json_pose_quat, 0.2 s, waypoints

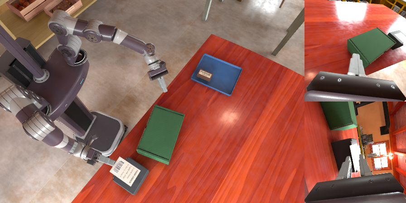R 520 -272 94, 99 3 -14, 14 -3 99, 26. L 629 167 177, 62 -53 -58, -65 -76 0, 0. Base. Camera 790 -323 1122, -19 38 -90, 92 38 -3
{"right": {"position": [0.520, -0.272, 0.094], "rotation": [0.448, 0.533, 0.534, 0.480], "gripper": 0.026}, "left": {"position": [0.629, 0.167, 0.177], "rotation": [0.159, 0.833, -0.310, 0.429], "gripper": 0.000}, "base": [0.000, 0.000, 0.000]}

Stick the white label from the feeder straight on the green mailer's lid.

{"right": {"position": [0.532, -0.274, 0.093], "rotation": [0.448, 0.533, 0.533, 0.480]}, "left": {"rotation": [0.163, 0.834, -0.310, 0.428]}, "base": [0.000, -0.001, 0.000]}
